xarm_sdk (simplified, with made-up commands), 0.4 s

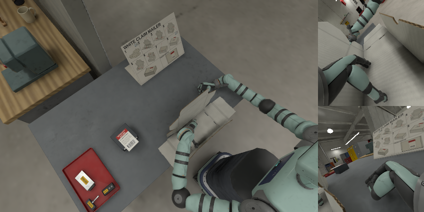R 655 -111 838, -21 93 -32, 96 26 13, 0, tips 17 37 68, 15 39 104, 5 37 62. L 524 91 813, 2 -3 -100, -28 96 -3, 81, tips 13 9 102, 18 -89 104, 3 -89 105. Base. Camera 462 416 1887, 27 -24 -93, -65 -76 0
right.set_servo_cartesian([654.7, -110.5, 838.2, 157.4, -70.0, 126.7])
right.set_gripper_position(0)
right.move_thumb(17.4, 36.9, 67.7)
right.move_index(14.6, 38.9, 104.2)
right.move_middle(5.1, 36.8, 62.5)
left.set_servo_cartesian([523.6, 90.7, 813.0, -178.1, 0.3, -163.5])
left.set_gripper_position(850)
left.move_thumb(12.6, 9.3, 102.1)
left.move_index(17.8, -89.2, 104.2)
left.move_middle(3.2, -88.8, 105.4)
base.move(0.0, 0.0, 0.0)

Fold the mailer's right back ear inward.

right.set_servo_cartesian([655.8, -109.5, 835.3, 157.8, -70.0, 126.3])
right.move_thumb(17.4, 36.6, 67.5)
right.move_index(14.1, 40.2, 105.2)
right.move_middle(5.1, 36.8, 62.4)
left.set_servo_cartesian([522.2, 92.7, 799.4, -179.4, -0.2, -163.8])
left.set_gripper_position(746)
left.move_thumb(12.6, 5.3, 103.1)
left.move_index(17.8, -89.0, 104.3)
left.move_middle(6.4, -77.8, 107.7)
base.move(-0.1, 0.0, 0.0)
